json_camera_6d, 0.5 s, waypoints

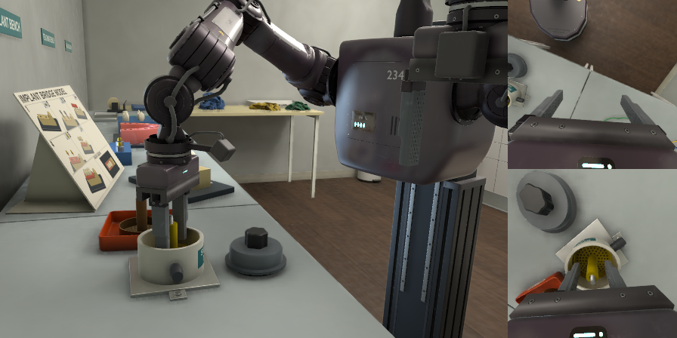R -125 105 651, -2 97 23, -28 21 -94, 46. L 194 -4 389, -2 97 23, 58 20 -79, 110. Base. Camera 310, 2 -97 -23
{"right": {"position": [-0.125, 0.105, 0.651], "rotation": [0.959, 0.087, -0.270, -0.283, 0.214, -0.935], "gripper": 0.046}, "left": {"position": [0.194, -0.004, 0.389], "rotation": [0.815, -0.114, 0.569, 0.580, 0.200, -0.790], "gripper": 0.110}, "base": [0.000, 0.000, 0.000]}

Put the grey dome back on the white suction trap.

{"right": {"position": [-0.124, 0.077, 0.645], "rotation": [0.959, 0.087, -0.270, -0.283, 0.212, -0.935], "gripper": 0.046}, "left": {"position": [0.194, -0.004, 0.389], "rotation": [0.815, -0.114, 0.569, 0.580, 0.200, -0.790], "gripper": 0.110}, "base": [0.000, 0.000, 0.000]}
